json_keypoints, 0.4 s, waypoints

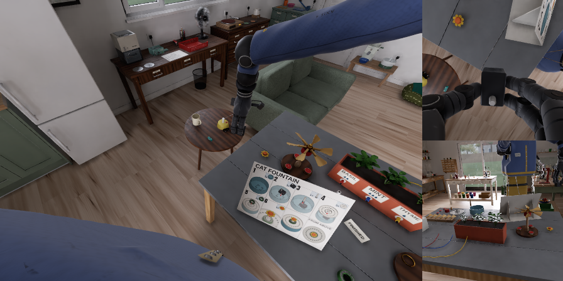R 686 226 1152, 1 0 -100, -98 -20 -1, 31, tips 0 -27 176, 15 26 178, -15 26 178. Base. Camera 126 39 1714, 56 34 -75, 52 -86 0
{"arm": {"points": [684.5, 225.8, 1272.3, 710.9, 230.6, 1152.6, 661.3, 220.6, 1151.9], "thumb": [0.0, -26.7, 176.1], "index": [15.2, 26.4, 177.8], "middle": [-15.2, 26.4, 177.8]}, "base": [0.0, 0.0, 0.000]}

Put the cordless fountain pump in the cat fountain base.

{"arm": {"points": [683.8, 226.8, 1273.3, 703.2, 230.3, 1153.6, 667.8, 223.2, 1153.1], "thumb": [0.0, -12.6, 171.5], "index": [15.2, 15.3, 174.6], "middle": [-15.2, 15.3, 174.5]}, "base": [0.0, -0.1, -0.015]}
